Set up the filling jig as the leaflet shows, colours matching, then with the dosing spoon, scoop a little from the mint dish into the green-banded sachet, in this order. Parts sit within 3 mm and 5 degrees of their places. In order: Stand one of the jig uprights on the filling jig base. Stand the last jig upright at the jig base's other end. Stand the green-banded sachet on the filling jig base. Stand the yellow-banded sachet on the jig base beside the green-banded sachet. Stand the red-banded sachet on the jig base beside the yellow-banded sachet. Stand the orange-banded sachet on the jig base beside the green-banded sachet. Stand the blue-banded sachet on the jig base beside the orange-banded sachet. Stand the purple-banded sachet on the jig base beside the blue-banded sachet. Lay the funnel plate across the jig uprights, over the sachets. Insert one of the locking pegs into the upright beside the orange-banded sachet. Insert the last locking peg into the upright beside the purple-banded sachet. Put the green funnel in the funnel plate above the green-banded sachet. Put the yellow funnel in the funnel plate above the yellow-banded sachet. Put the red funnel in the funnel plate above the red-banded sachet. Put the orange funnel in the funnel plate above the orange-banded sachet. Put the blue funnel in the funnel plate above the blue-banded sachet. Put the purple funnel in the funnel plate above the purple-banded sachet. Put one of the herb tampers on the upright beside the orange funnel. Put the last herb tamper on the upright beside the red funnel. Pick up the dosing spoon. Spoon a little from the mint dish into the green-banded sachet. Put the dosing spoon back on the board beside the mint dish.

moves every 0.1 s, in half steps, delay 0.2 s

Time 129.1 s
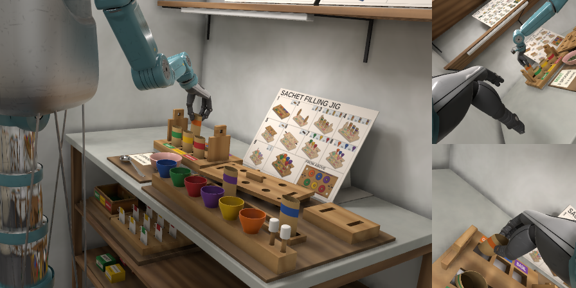C515 R488590669494599509582500557019t515529624i521562625m505564624e458541578 L381566671549586514418551476096t515512623i521394624m504394625e289540608

Rt502515496i499491497m500495498
Rt501514496
Rt501511497
R500502500499504502500i500492498m500496499
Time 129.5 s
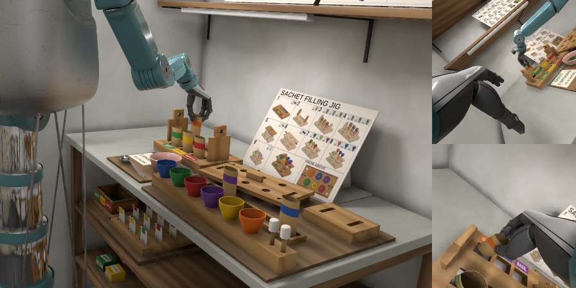C515 R488590669494599509582500557016t515531624i521562625m504563625e458541578 L381566671549586514418551476096t515512623i521394624m504394625e289540608

R499502502499508502500i500493498e505494506
R498504503497508500500e509492509
R499506502497508500500t501509497i500494498
R500510500499506502500t501508498i500495498m500497499
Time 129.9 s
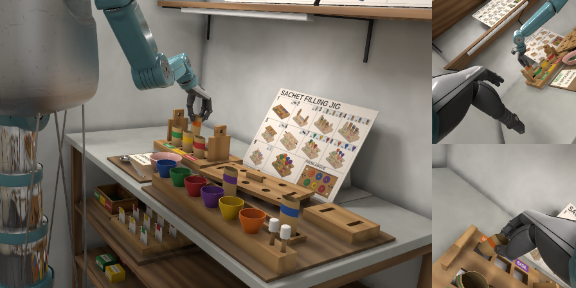C515 R488590669493599508584501554016t515531624i521561625m504563625e459540579 L381566671549586514418551477096t515512623i521394624m504394625e289540608

R500512500t501507498
R501508498498500499500i499496499
R502504497497500498500t501509498i499495499
R499506502493500495500t501510498i499494499
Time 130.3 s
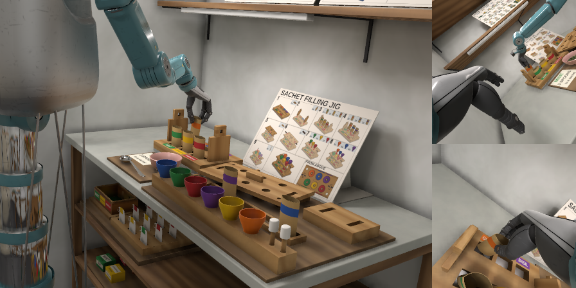C515 R488592669493599507586502551016t515531624i521561625m504563625e459540580 L381566671549586514418551477096t515512623i521394624m504394625e289540608

R494512508490500493500
R493522510492500494500t501508498i500494498
R494528508493500495500t500506498i500496498m500498499
R497524505495500497500t500504499i500497499
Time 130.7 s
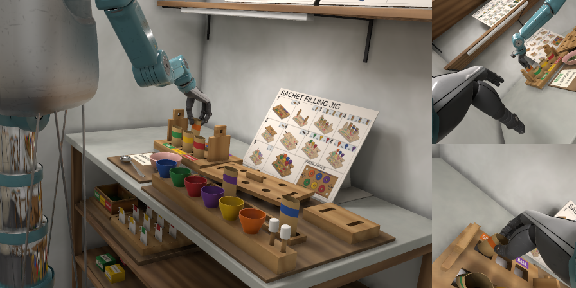C515 R488594669497600502586502551016t515531624i521562626m504563625e457538584 L381566671549586514418551476096t515512623i521394624m504394625e289540608

R498514503t500503500i500498500m500499500
R497510500t501505499i500497500
R499504502t501506499i500496499
Rt501505499i500497499m500498499
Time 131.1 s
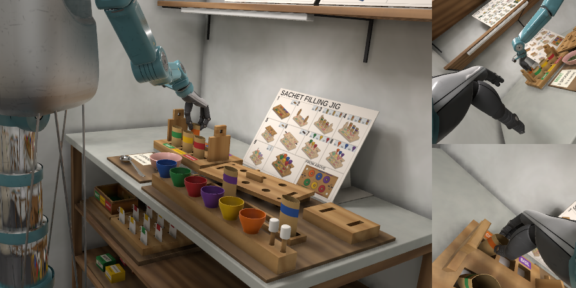C515 R487599670499600499586501551018t515530625i521562626m504563625e456537586 L381566671549586514418551476096t515512623i521394624m504394625e289540608

Rt500503499i500498499
R500500500t500502499m500499499
Ri500499499
Rt500502500i500499500
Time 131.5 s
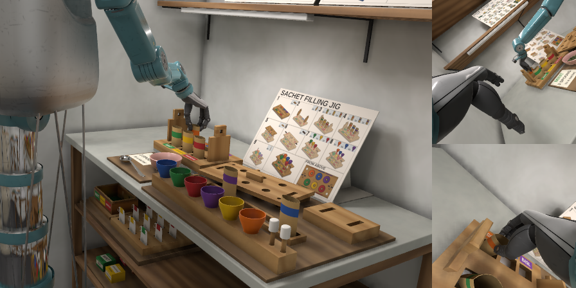C515 R487599670499600499586501551018t515529625i521562625m504563625e456537586 L381566671549586514418551477096t515512623i521394624m504394625e289540608

Rt500501500
Rt500500501i500500501m500500501
Rt500499500i500501500m500501500
Rt500499500i500502500m500502500
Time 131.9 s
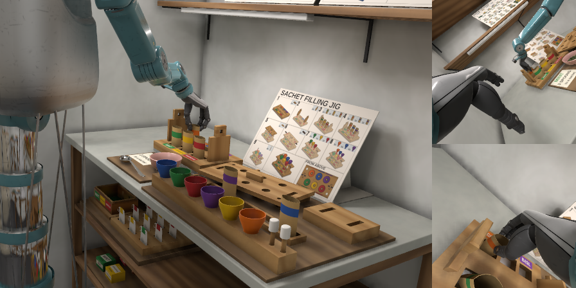C515 R487599670499600499586501551020t515528625i521563626m504564625e456537586 L381566671549586514418551477096t515512623i521394624m504394625e289540608

Rt500498499i500503499m500503499
Rt500495500i500507500m500506500
Rt501493500i500509500m500508500
Rt501495500
